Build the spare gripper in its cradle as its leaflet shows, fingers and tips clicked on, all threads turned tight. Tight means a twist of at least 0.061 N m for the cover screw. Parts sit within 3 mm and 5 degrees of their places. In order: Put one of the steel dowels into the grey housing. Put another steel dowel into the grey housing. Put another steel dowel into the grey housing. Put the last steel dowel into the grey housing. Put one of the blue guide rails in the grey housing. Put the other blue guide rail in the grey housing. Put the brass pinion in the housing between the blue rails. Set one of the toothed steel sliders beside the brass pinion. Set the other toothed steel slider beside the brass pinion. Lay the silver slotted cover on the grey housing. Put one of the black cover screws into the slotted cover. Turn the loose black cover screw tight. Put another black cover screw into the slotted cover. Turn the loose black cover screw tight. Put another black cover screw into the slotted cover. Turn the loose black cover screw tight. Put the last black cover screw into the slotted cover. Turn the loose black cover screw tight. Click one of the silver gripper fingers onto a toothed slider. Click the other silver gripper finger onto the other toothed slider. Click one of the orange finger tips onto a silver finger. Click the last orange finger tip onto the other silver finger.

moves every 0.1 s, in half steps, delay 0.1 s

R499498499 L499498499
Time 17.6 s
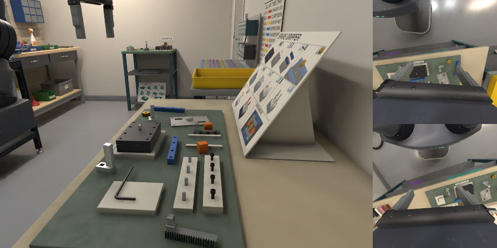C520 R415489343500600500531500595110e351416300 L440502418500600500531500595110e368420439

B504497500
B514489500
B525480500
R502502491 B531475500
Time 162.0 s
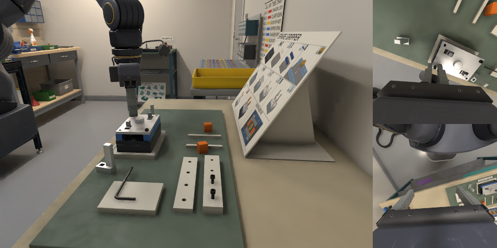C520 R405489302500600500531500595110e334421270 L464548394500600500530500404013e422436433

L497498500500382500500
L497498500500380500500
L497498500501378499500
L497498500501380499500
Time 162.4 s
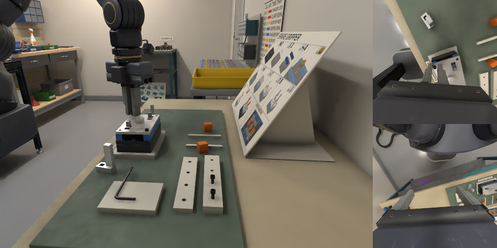C520 R405489302500600500531500595110e334421270 L464548394500600500591500459013e422433428

L499498499500380500500
L497498500500380500500
L497498500500382500500
L497498500500380500500
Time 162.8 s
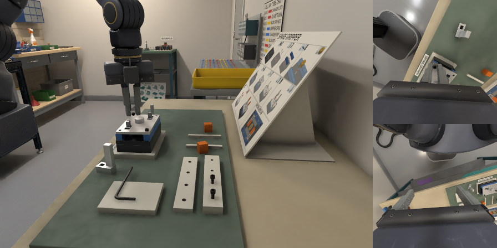C520 R405489302500600500531500595110e334421270 L464548394500600500591500541013e421431423

L497500500500378500500
L499500499500380500500
L499498499500380500500e499494483
L497498500501382499500
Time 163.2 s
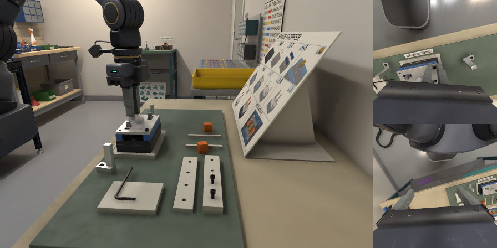C520 R405489302500600500531500595110e334421270 L464548393500600500528500596013e421429419

L497498500501380499500
L497498500500380500500
L499498499499380499500
L500500500500380500500
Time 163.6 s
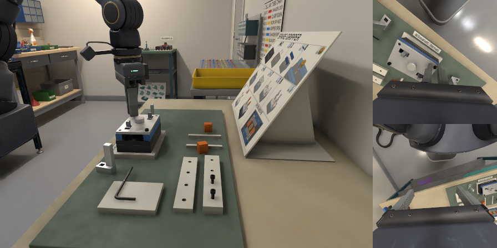C520 R405489302500600500531500595110e334421270 L464548393500600500447500585013e421428414

L497500500500382500500
L497498500500380500500
L497498500500382500500e497494479
L499498501500382500500
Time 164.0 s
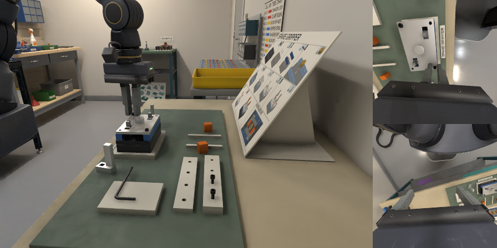C520 R405489302500600500531500595110e334421270 L464548393500600500400500506013e420426408

L499500501501382499500
L499498499501382499500
L499498499500388500487
L499498501500426500500
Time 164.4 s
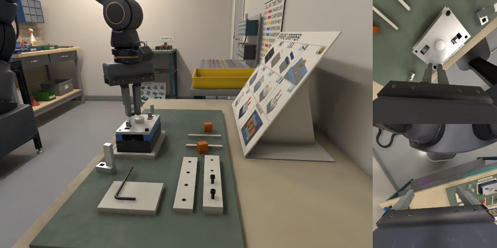C520 R405489302500600500531500595110e334421270 L464548393500600500422500437013e420425403

hold
hold
hold
hold
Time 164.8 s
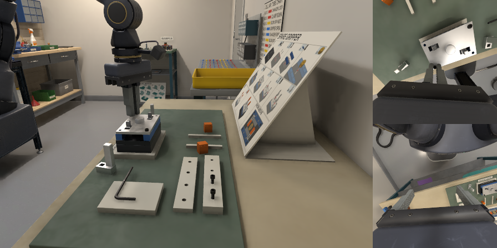C520 R405489302500600500531500595110e334421270 L464548393500600500446500416007e420425400

L497500500500508500500
L497500500500546500500
L497500500500590500500
L497500500500614500500
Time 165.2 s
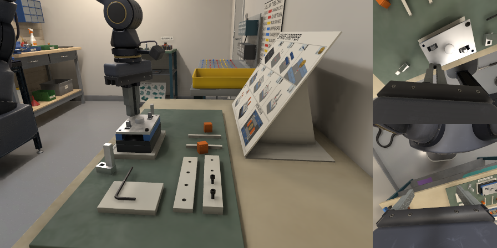C520 R405489302500600500531500595110e334421270 L464548393500600500436500423007e420425401

L497500500500620500500e502506540
L497500500500618500500
L497500500499620501500
L497500500499618501500
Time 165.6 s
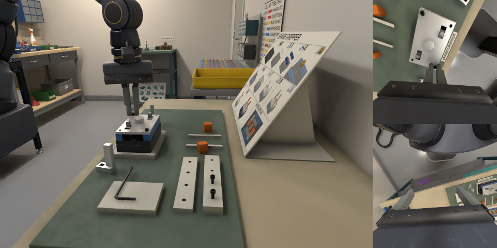C520 R405489302500600500531500595110e334421270 L464548393500600501400500505007e420426410

L497500500500620500500
L497500500500620500500
L497500500500620500500
L497500500499620501500
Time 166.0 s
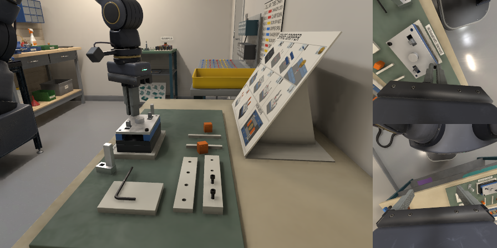C520 R405489302500600500531500595110e334421270 L464548393500600501430500571007e421427413

L497500500500622500500
L497500500500620500500
L497500500500620500500
L497500500500622500500
